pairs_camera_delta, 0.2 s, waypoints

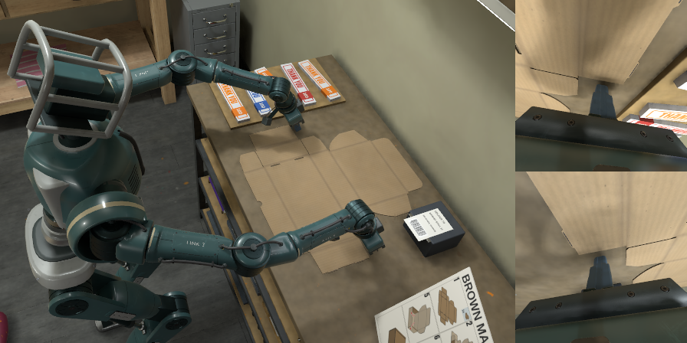R 322 206 1418, 34 47 81, -37 -73 58, 0. L 134 -151 1700, 32 47 82, -38 -73 57, 0. Base. Camera 2039, 5 -64 -77

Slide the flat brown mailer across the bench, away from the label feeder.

R: position x=-2 y=+4 z=+5 | L: position x=-2 y=+3 z=+4 | base forward=+0 left=+0 turn_left=+0.0
